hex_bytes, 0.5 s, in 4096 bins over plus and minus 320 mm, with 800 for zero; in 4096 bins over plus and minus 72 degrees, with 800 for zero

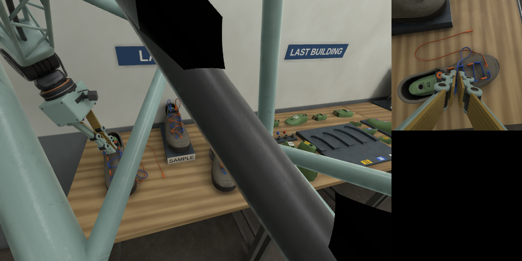R -309 439 515, 30 95 12, 4 11 -99, 5. Camera 585, 2 56 83, 100 -3 0

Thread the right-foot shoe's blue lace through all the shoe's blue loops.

8068048188046EC81EEA4
